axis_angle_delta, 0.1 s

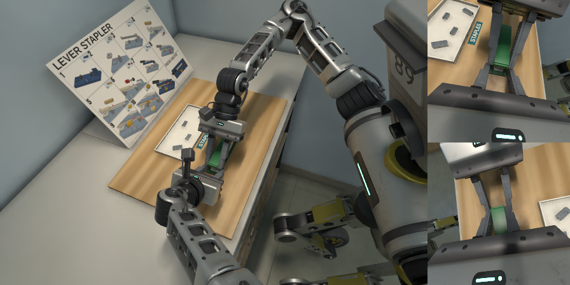R 421 -108 47, 23 57 -79, 93 -38 -1, 27. L 428 -91 27, -31 -76 -57, -92 38 0, 37. Base. Camera 377 280 607, 7 -63 -78, -100 -3 -6

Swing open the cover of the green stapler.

right position: 0.0 0.0 0.0; rotation: -0.19 -0.49 -0.85 0.1; gripper: 1.7
left position: 0.0 0.0 -0.1; rotation: 0.26 -0.44 -0.86 0.2; gripper: 2.9
base: 0.0 0.0 0.0
